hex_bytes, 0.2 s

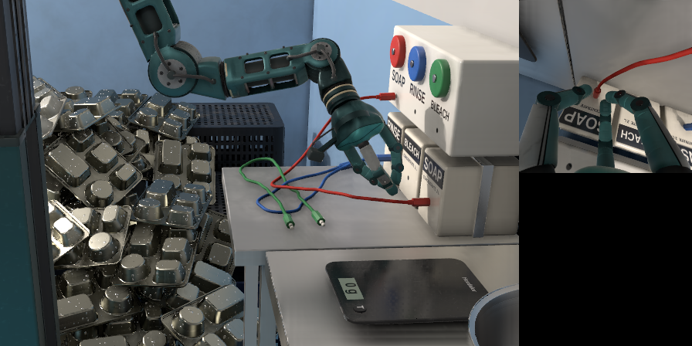R 240 433 1144, 56 83 -5, 12 -1 99, 17, tips 0 -33 153, 8 5 153, -7 4 153. Base. Camera 1414, 1 35 94, 100 -2 0

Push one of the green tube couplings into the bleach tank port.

8D88107568DD80F968E58800800800800800800800800800800800800
